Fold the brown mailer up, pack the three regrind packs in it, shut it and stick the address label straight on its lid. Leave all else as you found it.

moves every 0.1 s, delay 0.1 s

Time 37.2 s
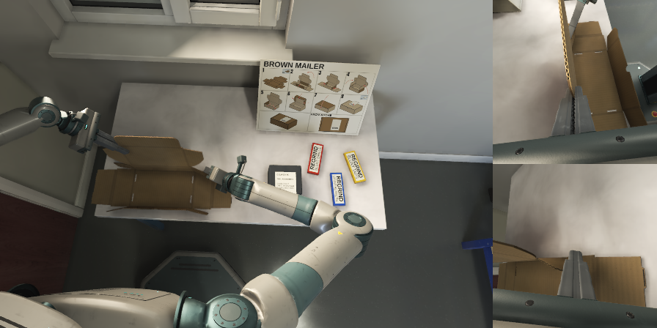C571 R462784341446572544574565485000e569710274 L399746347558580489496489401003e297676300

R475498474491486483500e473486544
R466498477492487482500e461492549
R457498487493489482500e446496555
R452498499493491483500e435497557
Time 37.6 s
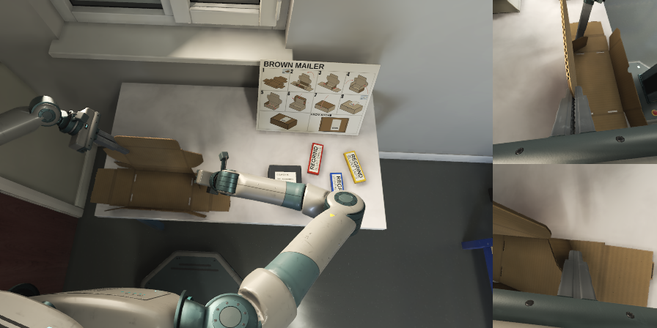C571 R455784333456585528588548492000e562704288 L399746348558580488495489401003e297676300

R452498516495495487500e435496551
R458498528498498492500e444496539
R472499525
hold
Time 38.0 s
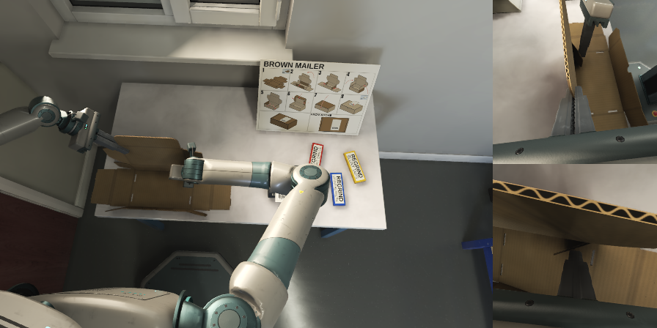C571 R439783336470593520595532497000e541703305 L399746348559580489496489401003e297676300

hold
hold
R499499501
R502499498500499500500
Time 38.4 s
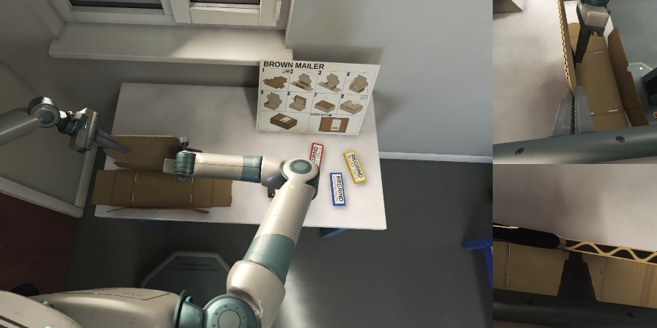C571 R436783339471594520595531497000e537703308 L399746348559580490498490401003e296676300

R514498486496498498500 L500508497
R530498472492497496500 L500507497
R545497467491498494500
R554497470492498493500e535483487
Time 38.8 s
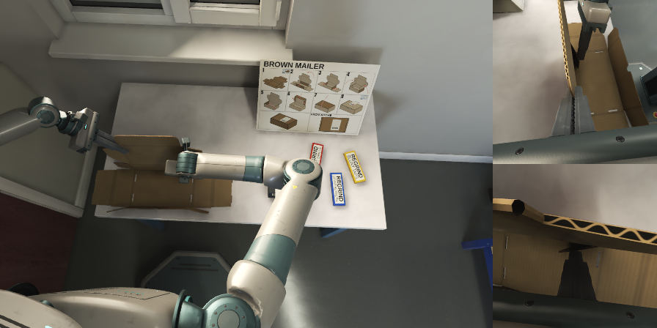C571 R440783335472595516596529497000e540701307 L399746348559580490497489401003e296676300

R555497470494499492500e535483486
R553498468495499492500e533485484
R549500462496500491500e529490483
R544500458497500491500e526493483
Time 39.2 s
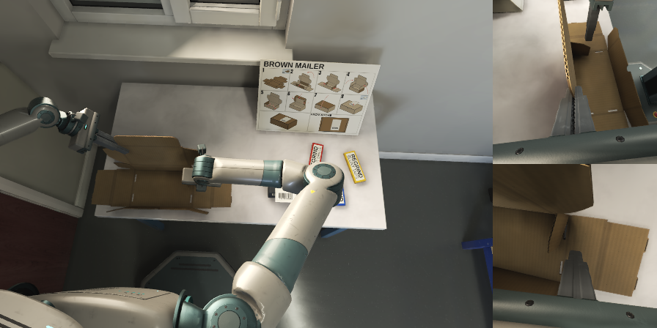C571 R458782324480598508598520497000e552696302 L399746348559580490497489401003e296676300

R534501453497500492500
R523501450497499494500
R511502446496499495500
R502503444497500495500
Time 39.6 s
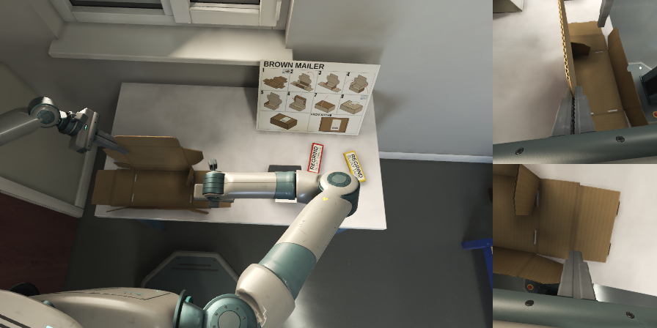C571 R471782309489599504599511497000e560695296 L399746348559580490497489401003e296676300

R495503450497500496500e490516500
R491502460498500497500
R486501474
R479500484499500499500
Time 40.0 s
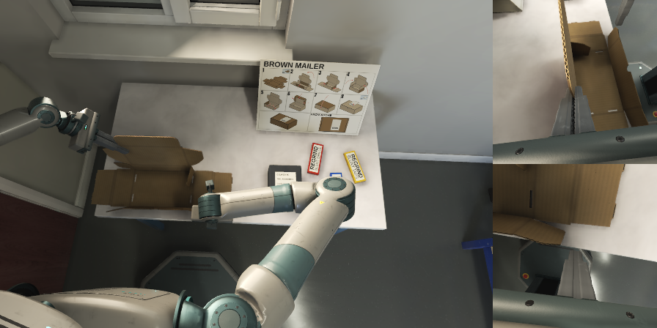C571 R471783292494600501600506497000e558701294 L399746348559580490497489401003e296676300

R470500492
R464500498
R469500503
R480500508e480501513
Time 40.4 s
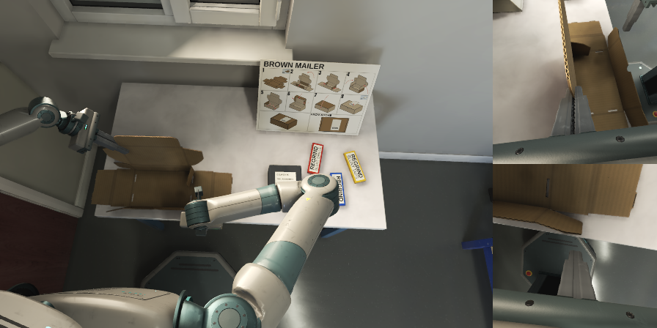C571 R462783287495600500600505497000e548706298 L399746348558580490497489401003e296676300

R492499517
R501500527
R509501538500500502500
R516503545500500504500
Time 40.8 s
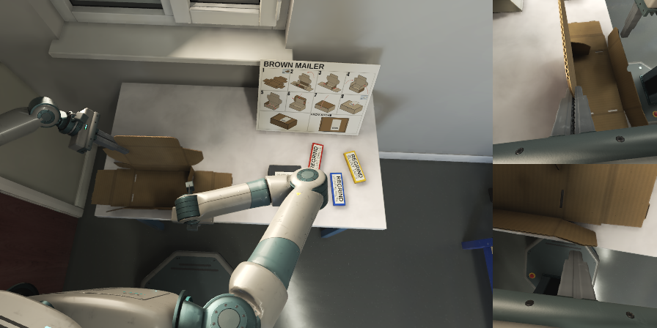C571 R457783293495600500600505497000e543705302 L399746348558580490497489401003e296676300

R511505550500500507500
R500506550501500510500e515488496
R481507544501500512500e501496502
R466506537501500512500
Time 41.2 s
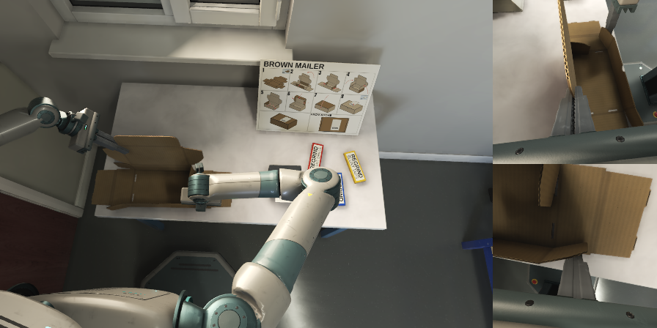C571 R460785309488599500599512497000e550700301 L399746348559580490497490401003e296676300

R454505522500500512500
R449503506498499511500
R450501485496499509500
R457500472495499506500
